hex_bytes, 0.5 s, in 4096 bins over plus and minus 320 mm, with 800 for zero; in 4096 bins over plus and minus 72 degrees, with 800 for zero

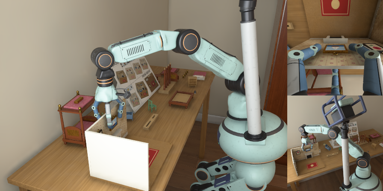R -146 511 938, 4 100 -1, -78 2 -62, 78, tips 0 -49 147, 42 24 147, -37 22 146. Base. Camera 666, -1 40 92, 100 2 0

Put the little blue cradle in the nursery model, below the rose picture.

8017FF7E080080080070080080A8007FA800801800800800800800800
